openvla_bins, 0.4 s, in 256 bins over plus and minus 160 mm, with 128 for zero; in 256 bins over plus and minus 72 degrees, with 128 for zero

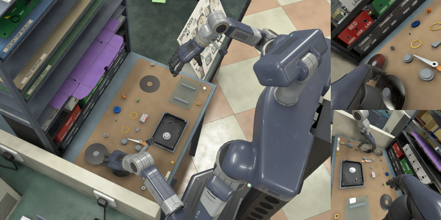R 89 -167 1526, -3 48 88, -91 35 -23, 96, tips 15 -12 123, 21 106 124, 4 106 125, -13 107 122, -28 104 102. L -177 223 1535, -2 49 87, 85 46 -23, 96, tips 15 12 123, 21 -106 124, 4 -106 125, -13 -107 122, -28 -104 102. Base. Camera 2359, 3 -48 -88

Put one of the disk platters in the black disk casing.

128 128 128 128 128 128 255 128 128 128 128 128 128 128 128 128 128 128 128 128 128 128 128 128 128 128 128 128 224 128 122 128 128 134 128 128 133 128 128 134 128 128 132 130 128 128 128
